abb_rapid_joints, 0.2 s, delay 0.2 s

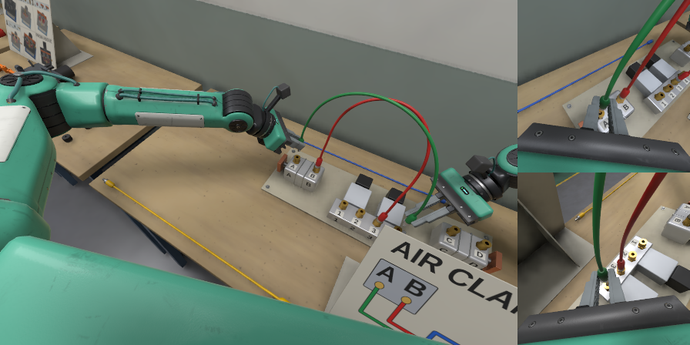R joints 81 68 -100 106 134 -71 -98, 448 -271 121, -37 67 -64, 88 48 1, 15. L joints 80 41 -96 110 69 -32 12, 600 17 145, 34 -68 -65, -90 -44 -1, 15. Torso joints 719. Base. Camera 128 16 621, 58 14 -80, 23 -97 0
T_ROB_R: MoveAbsJ [80.8,68.5,-100.3,105.6,134.0,-71.3,-97.6], vmax, fine, tool0;
T_ROB_R: g_MoveTo 14.6;
T_ROB_L: MoveAbsJ [80.2,40.7,-95.8,109.5,68.9,-32.1,12.0], vmax, fine, tool0;
T_ROB_L: g_MoveTo 14.6;
Set_torso [718.9];
Set_base [0.0,0.0,0.0];

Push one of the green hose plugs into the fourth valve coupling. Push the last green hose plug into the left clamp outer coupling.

T_ROB_R: MoveAbsJ [78.3,67.6,-100.4,104.5,133.2,-69.5,-99.6], vmax, fine, tool0;
T_ROB_R: g_MoveTo 0.4;
T_ROB_L: MoveAbsJ [78.0,40.3,-96.2,108.5,66.7,-30.8,12.0], vmax, fine, tool0;
T_ROB_L: g_MoveTo 0.5;
Set_base [0.1,0.1,0.0];
